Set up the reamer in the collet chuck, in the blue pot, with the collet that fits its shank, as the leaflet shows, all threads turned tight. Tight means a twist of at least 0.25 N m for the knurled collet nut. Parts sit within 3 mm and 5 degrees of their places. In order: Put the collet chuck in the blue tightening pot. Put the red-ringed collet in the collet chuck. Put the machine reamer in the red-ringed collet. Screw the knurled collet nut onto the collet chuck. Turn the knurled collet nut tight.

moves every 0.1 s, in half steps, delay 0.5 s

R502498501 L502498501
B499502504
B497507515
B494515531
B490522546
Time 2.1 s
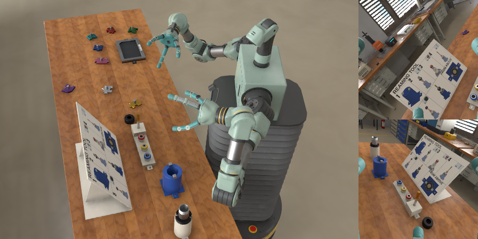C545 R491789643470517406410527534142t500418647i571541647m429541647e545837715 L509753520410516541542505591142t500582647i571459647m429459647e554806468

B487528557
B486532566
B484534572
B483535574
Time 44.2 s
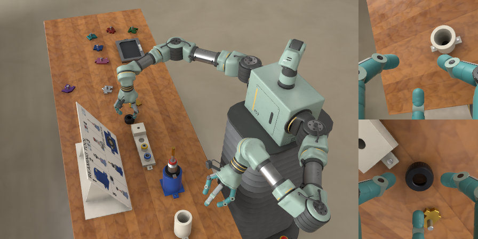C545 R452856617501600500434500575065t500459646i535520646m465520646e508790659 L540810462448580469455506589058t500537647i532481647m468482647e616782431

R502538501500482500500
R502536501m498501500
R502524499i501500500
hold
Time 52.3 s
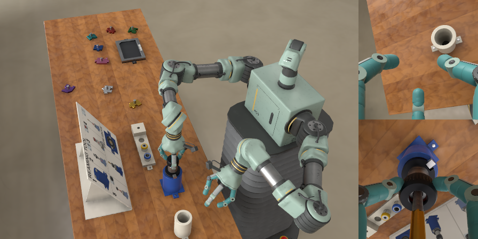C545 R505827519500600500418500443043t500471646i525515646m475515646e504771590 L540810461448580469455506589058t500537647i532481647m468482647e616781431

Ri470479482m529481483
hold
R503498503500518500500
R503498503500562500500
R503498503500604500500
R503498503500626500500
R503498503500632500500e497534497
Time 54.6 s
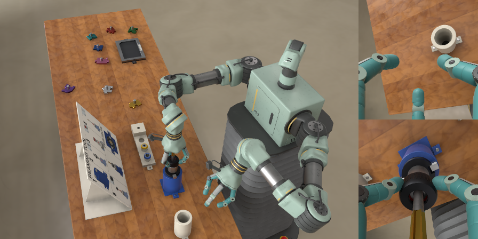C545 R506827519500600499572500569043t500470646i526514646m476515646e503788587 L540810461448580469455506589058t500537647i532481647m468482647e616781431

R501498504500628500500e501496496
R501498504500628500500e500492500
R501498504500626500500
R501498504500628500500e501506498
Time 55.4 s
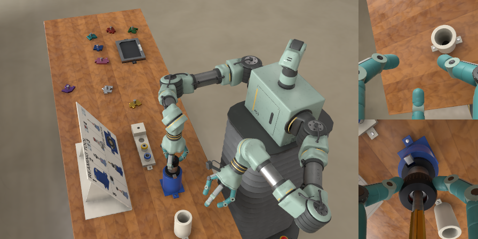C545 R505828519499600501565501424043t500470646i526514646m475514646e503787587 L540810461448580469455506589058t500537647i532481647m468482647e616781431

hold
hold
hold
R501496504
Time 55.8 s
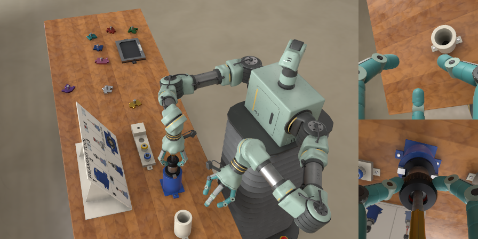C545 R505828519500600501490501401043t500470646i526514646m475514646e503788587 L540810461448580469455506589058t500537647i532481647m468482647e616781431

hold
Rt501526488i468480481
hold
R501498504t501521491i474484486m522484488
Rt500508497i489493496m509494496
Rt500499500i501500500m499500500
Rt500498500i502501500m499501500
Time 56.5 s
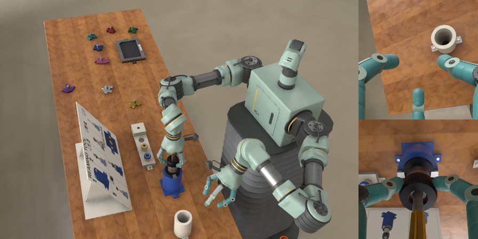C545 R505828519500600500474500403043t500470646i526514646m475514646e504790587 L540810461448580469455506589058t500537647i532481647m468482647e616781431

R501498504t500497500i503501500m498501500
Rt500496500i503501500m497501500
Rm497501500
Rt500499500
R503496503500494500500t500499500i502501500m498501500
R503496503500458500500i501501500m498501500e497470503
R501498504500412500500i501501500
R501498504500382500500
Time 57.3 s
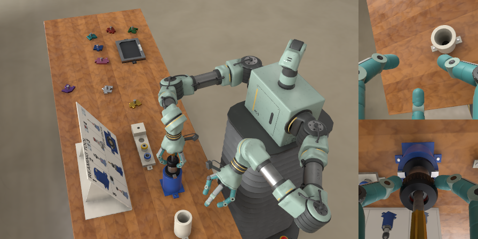C545 R505828519500600500475500403050t500467646i529516647m472516646e504790587 L540810461448580469455506589058t500537647i532481647m468482647e616781431

R501498504500372500500
R501496502500370500500
R501496502500368500500
R501498504499368498500
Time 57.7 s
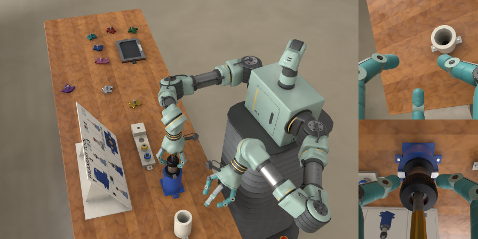C545 R505828519500600501483500402055t500465646i531517647m470517646e503788587 L540810461448580469455506589058t500537647i532481647m468482647e616781431

R503498503499370498500
R501498504500370500500
R501496504498370501500
R501496504498368501500
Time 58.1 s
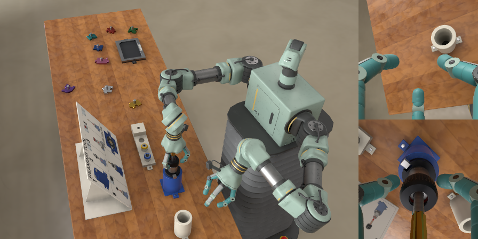C545 R505828519499600501549501413056t500464646i532518647m469518646e503781589 L540810461448580469455506589058t500537647i532481647m468482647e616781431

R501496504500368500500
R501496502500368500500
R501496502500370500500
R501498502500370500500
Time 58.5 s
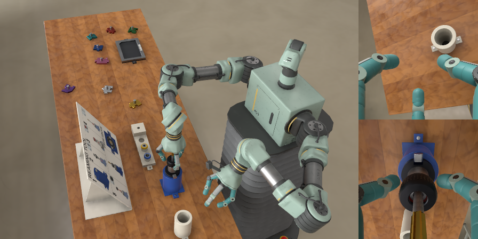C545 R505828519500600500599500489056t500464646i532518647m469518646e503775590 L540810461448580469455506589058t500537647i532481647m468482647e616781431

R501498504500370500500
R503496503500368500500e503490497
R503496503499368498500
R503498503499368498500
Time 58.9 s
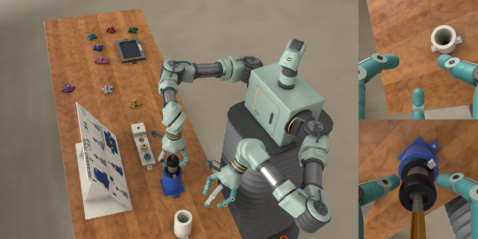C545 R505828519500600500574500567056t500464646i532518647m469518646e504770590 L540810461448580469455506589058t500537647i532481647m468482647e616781431

R501498502498370501500
R501496502498370501500
R501496504500370500500
R501496504500368500500
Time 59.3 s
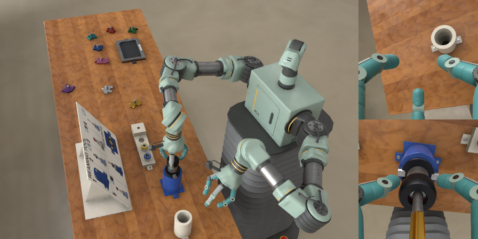C545 R505827519500600500500500600056t500464646i532518647m469518646e505766590 L540810461448580469455506589058t500537647i532481647m468482647e616781431

R501498504500368500500
R503498503500368500500
R501498502500374500500
R501496502500412500500
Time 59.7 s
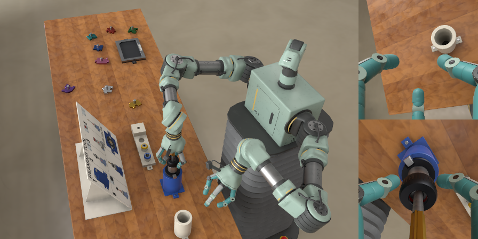C545 R505827519500600500425500566056t500464646i532518647m469518646e505763590 L540810461448580469455506589058t500537647i532481647m468482647e616781431

R501498502500456500500
hold
hold
hold
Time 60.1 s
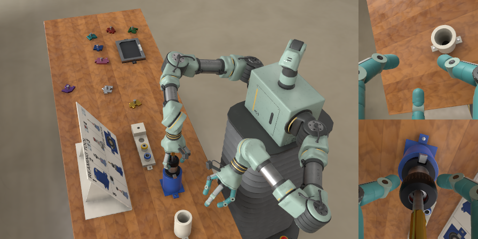C545 R505827519500600500401500488056t500464646i532518647m469518646e506760590 L540810461448580469455506589058t500537647i532481647m468482647e616781431

hold
hold
R502498506
hold
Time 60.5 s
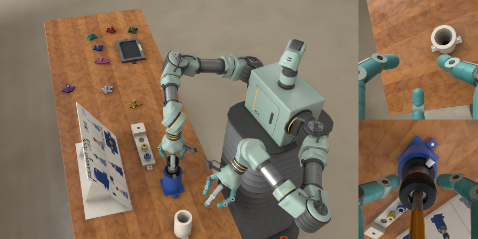C545 R505827519500600500413500450056t500464646i532518647m469518646e507759589 L540810461448580469455506589058t500537647i532481647m468482647e616781431

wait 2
R501496504t500502500i497499500m502499500
Rt500504500i495498500m504498500
hold
Rt500504500i496497500m504498500
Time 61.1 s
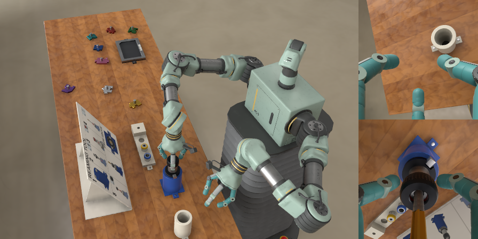C545 R505828520500600501413500451056t500464646i532518647m469518646e507759590 L540810461448580469455506589058t500537647i532481647m468482647e616781431

Rt500504501i500500499m504498501
hold
Rt500499500m504498500
Rt500508497i487492496m510494496
Rt500518493i475485490m522487489
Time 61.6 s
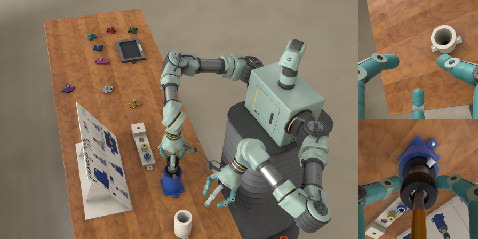C545 R505827520500600501413500451049t500468646i529517647m472516646e507759590 L540810461448580469455506589058t500537647i532481647m468482647e616781431

Rt500527488i466480482m531482481
R503498503500506500500i468481482m530483482
R503498503500542500500
R503498503500586500500e494520502
R501498504500618500500i469481483
R501498504500628500500
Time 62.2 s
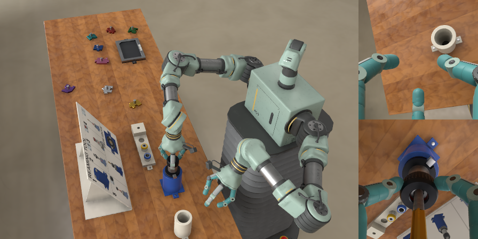C545 R505827520500600501413500451043t500470646i527516646m476514646e507759590 L540810461448580469455506589058t500537647i532481647m468482647e616781431

R501498504500630500500
R501498504498630501500
R501498504500630500500
R499498504500630500500
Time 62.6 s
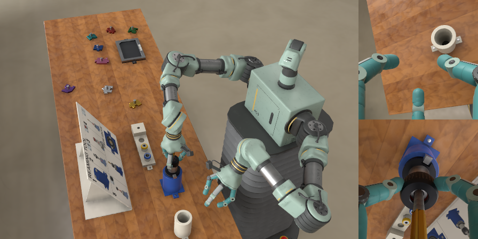C545 R505827520500600500402500483043t500471646i527516646m476514646e506760590 L540810461448580469455506589058t500537647i532481647m468482647e616781431

R499498504500630500500
R499498504501630502500
R499498504500630500500
R497498505500630500500
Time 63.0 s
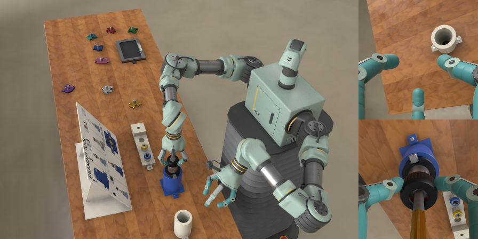C545 R506828520501600500421501561043t500471646i527516646m476514646e505763591 L540810461448580469455506589058t500537647i532481647m468482647e616781431

R498498507500630500500e495528497
R500498506500630500500
R500498506500630500500i470480483
R500498506500630500500
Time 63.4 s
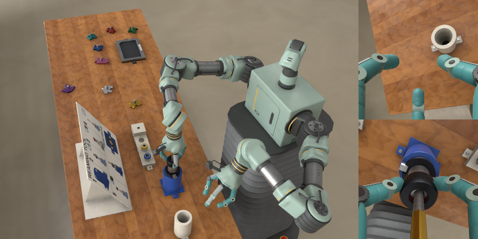C545 R506828519500600499481501598043t500471646i526516646m476513646e504766591 L540810461448580469455505589058t500537647i532481647m468482647e616781431

R500498506502630499500
R502498506502630499500
R502498506500630500500
R502498506500630500500
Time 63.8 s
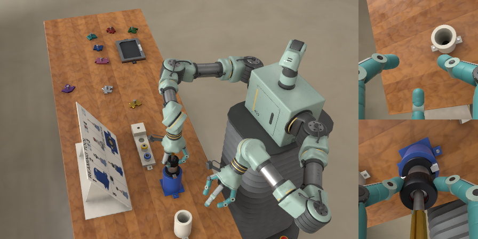C545 R506828519500600499568501574042t500471646i526516646m476513646e504770591 L540810461448580469455506589058t500537647i532481647m468482647e616781431

R502498508500630500500e498530494
R503498505500630500500e499536490
R503498505500630500500
R503498505500630500500
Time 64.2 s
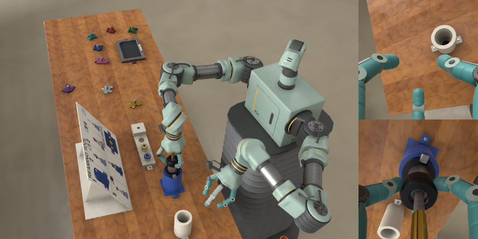C545 R505828519500600500600500499042t500471646i526516646m476513646e503773590 L540810461448580469455506589058t500537647i532481647m468482647e616781431

R505498505500628500500
R505498505500624500500
R505498503500588500500i471479483m530484482
R505498503
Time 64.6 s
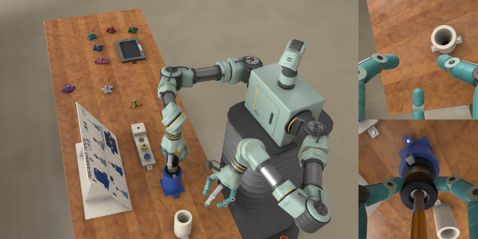C545 R505828519499600500567501426042t500471646i526516646m476514646e503778590 L540810461448580469455506589058t500537647i532481647m468482647e616781431

hold
hold
R505498503499500498500t500521491i476483488m524486487
Rt500508497i490493497m510494496
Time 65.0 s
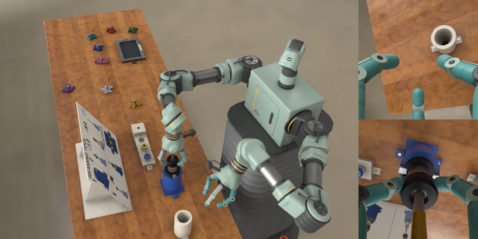C545 R505828520499600500493500400043t500471646i526516646m476514646e503784589 L540810461448580469455506589058t500537647i532481647m468482647e616781431

Rt500499500i501500500m500501500
R507498502500498500500t500498500i501501500m498501500
Rt500497500i502501500m498501500
R505498503t500496500i503502500m497502500
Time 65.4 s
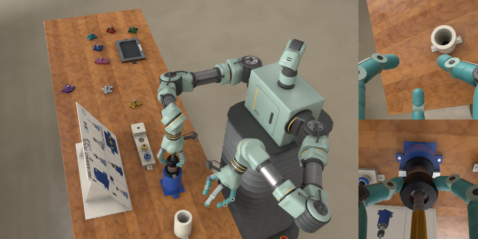C545 R505828520500600501482500402043t500471646i527515646m476514646e503785588 L540810461448580469455506589058t500537647i532481647m468482647e617781431

Rt500496500i504502500m496503500
Ri502501500m495503500
R501498502500494500500m497502500
R501498502500458500500
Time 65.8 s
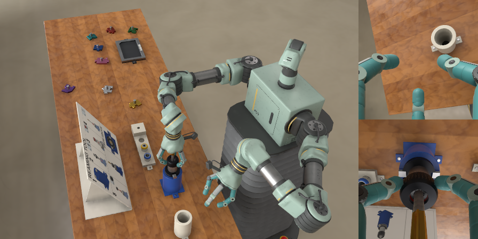C545 R505828520500600500481500402048t500468646i528517646m473515646e503785588 L540810461448580469455506589058t500537647i532481647m468482647e617781431

R501496502500412500500
R501496504500380500500
R501496504500370500500
R501498504498368501500
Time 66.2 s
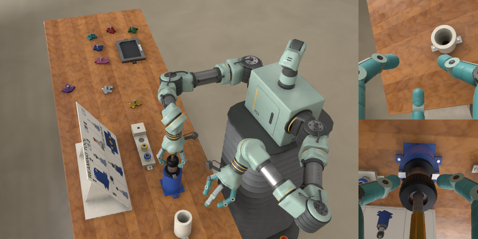C545 R506828520500600500482501402056t500464646i531518646m469518647e503785588 L540810461448580469455506589058t500537647i532481647m468482647e617781431

R501498504498368501500e501480502
R501498504500368500500
R503496503500368500500
R501496502500368500500
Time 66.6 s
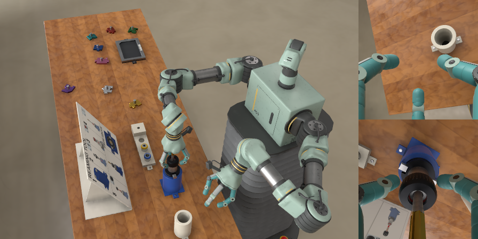C545 R505828520500600501537501407057t500464646i531518646m468519647e503781589 L540810461448580469455506589058t500537647i532481647m468482647e616781431

R501496504500370500500
R501498504500370500500
R501498504500368500500
R501498504499368498500
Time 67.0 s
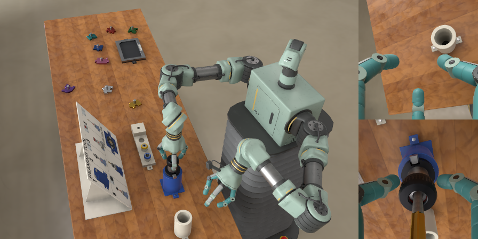C545 R505828520499600500594501466057t500464646i531518646m468519647e503777590 L540810461448580469455506589058t500537647i532481647m468482647e616781431

R501496502499368498500e503488497
R502496501500368500500
R503498503498368501500
R503496503498368501500
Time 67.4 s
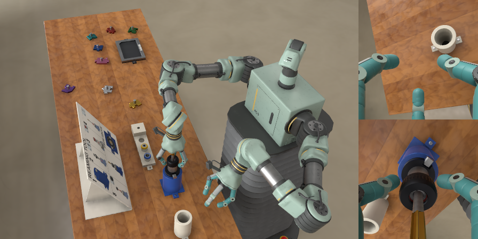C545 R505828520499600500588501548057t500464646i531518646m468519647e503771591 L540810461448580469455506589058t500537647i532481647m468482647e616781431

R501498504500368500500
R501498502500368500500
R501498504500368500500
R501496504500368500500
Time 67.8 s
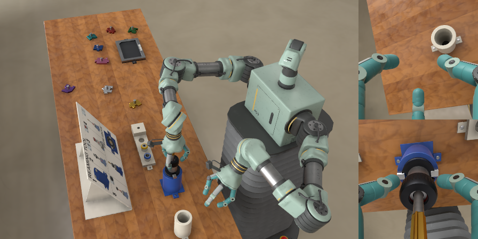C545 R505828520500600500522500598057t500464646i531518646m468519647e504768591 L540810461448580469455506589058t500537647i532481647m468482647e616781431

R501496504500368500500
R501496502500368500500
R502498501499368498500
R501498502499368498500
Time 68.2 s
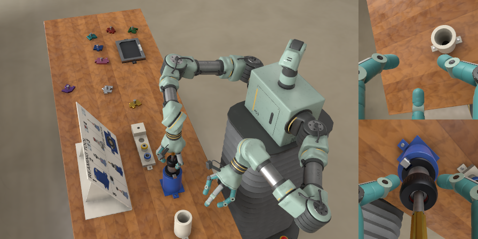C545 R505828520500600500441500581057t500464646i531518646m468519647e505764591 L540810461448580469455506589058t500537647i532481647m468482647e616781431

R501498504500374500500
R501498504500412500500
R503498503500456500500
hold
